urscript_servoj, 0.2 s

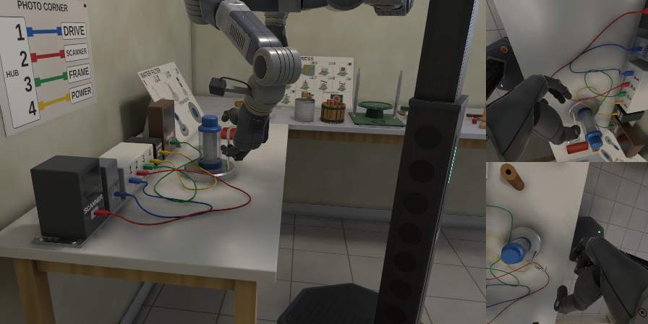R joints -97 92 88 99 -83 -92 88, 339 124 303, -1 71 -70, 0 -70 -71, 31, tips 16 15 108, 16 79 108, 6 44 74, -10 40 66, -22 39 60. L joints 33 83 122 113 -69 -102 -3, 248 400 200, 85 -46 -26, 22 -15 96, 50, tips 15 -14 124, 24 -79 125, 6 -79 125, -10 -40 66, -21 -40 59. Torso joints 665. Base. Camera -255 1084 433, 52 -78 -33, -83 -56 2
servoj([-1.6896, 1.5987, 1.5409, 1.7299, -1.4527, -1.6087, 1.5277]) # right
rq_move(172) # right
set_thumb([0.016, 0.015, 0.108]) # right
set_index([0.016, 0.079, 0.108]) # right
set_middle([0.006, 0.044, 0.074]) # right
set_ring([-0.010, 0.040, 0.066]) # right
set_little([-0.022, 0.039, 0.060]) # right
servoj([0.5689, 1.4434, 2.1304, 1.9797, -1.2046, -1.7845, -0.0448]) # left
rq_move(122) # left
set_thumb([0.015, -0.014, 0.124]) # left
set_index([0.024, -0.079, 0.125]) # left
set_middle([0.006, -0.079, 0.125]) # left
set_ring([-0.010, -0.040, 0.066]) # left
set_little([-0.021, -0.040, 0.059]) # left
set_torso([0.665])
set_base([0.000, 0.000, 0.0000])

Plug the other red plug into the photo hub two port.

servoj([-1.6886, 1.5997, 1.5398, 1.7301, -1.4541, -1.6099, 1.5269]) # right
set_middle([0.007, 0.044, 0.074]) # right
set_little([-0.021, 0.040, 0.059]) # right
servoj([0.6794, 1.5239, 2.0863, 2.0382, -1.3505, -1.7629, -0.1716]) # left
set_ring([-0.010, -0.041, 0.067]) # left
set_little([-0.022, -0.039, 0.060]) # left
set_torso([0.664])
set_base([0.000, 0.000, -0.0004])
